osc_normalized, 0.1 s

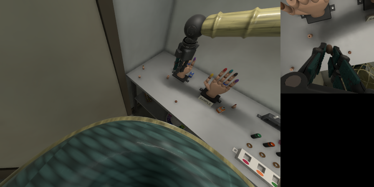R 645 7 938, 2 -1 -100, -79 -61 -1, 17. Camera 115 29 1366, 51 23 -83, 41 -91 0

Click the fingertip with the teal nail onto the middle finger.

[0.050, 0.002, 0.048, 0.000, -0.006, -0.118, 1.00]
